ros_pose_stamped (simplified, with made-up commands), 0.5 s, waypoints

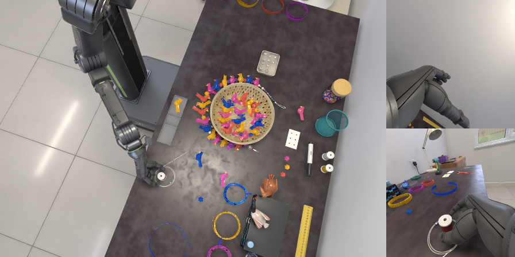R 321 -522 784, 77 0 -64, 0 -100 0, 27, tips 13 11 105, 12 67 105, 5 37 62, -8 34 55, -18 33 50. L 478 -65 1326, 33 -94 12, -94 -33 4, 81, tips 13 10 103, 18 -89 104, 3 -89 105, -11 -90 102, -24 -88 86. Camera 463 -578 1756, -8 27 -96, 95 32 1
right_pose: {position: {x: 0.3207, y: -0.5216, z: 0.7839}, orientation: {x: 0.906, y: 0.000, z: 0.423, w: 0.001}}
right_gripper: {position: 0.0275}
right_thumb: {thumb_x: 0.0126, thumb_y: 0.0115, thumb_z: 0.1049}
right_index: {index_x: 0.0123, index_y: 0.0665, index_z: 0.1050}
right_middle: {middle_x: 0.0054, middle_y: 0.0366, middle_z: 0.0622}
right_ring: {ring_x: -0.0081, ring_y: 0.0340, ring_z: 0.0550}
right_little: {little_x: -0.0181, little_y: 0.0327, little_z: 0.0499}
left_pose: {position: {x: 0.4779, y: -0.0651, z: 1.3256}, orientation: {x: 0.549, y: -0.370, z: 0.603, w: 0.445}}
left_gripper: {position: 0.0806}
left_thumb: {thumb_x: 0.0126, thumb_y: 0.0103, thumb_z: 0.1033}
left_index: {index_x: 0.0178, index_y: -0.0890, index_z: 0.1043}
left_middle: {middle_x: 0.0033, middle_y: -0.0895, middle_z: 0.1053}
left_ring: {ring_x: -0.0106, ring_y: -0.0901, ring_z: 0.1021}
left_little: {little_x: -0.0236, little_y: -0.0879, little_z: 0.0857}

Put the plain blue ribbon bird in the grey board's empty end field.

right_pose: {position: {x: 0.3066, y: -0.5164, z: 0.8128}, orientation: {x: 0.905, y: 0.060, z: 0.421, w: -0.028}}
right_gripper: {position: 0.0062}
right_thumb: {thumb_x: 0.0137, thumb_y: 0.0311, thumb_z: 0.1007}
right_index: {index_x: 0.0143, index_y: 0.0480, index_z: 0.1020}
right_middle: {middle_x: 0.0054, middle_y: 0.0366, middle_z: 0.0602}
right_ring: {ring_x: -0.0081, ring_y: 0.0340, ring_z: 0.0540}
right_little: {little_x: -0.0181, little_y: 0.0327, little_z: 0.0489}
left_pose: {position: {x: 0.4774, y: -0.0646, z: 1.3258}, orientation: {x: 0.548, y: -0.370, z: 0.603, w: 0.445}}
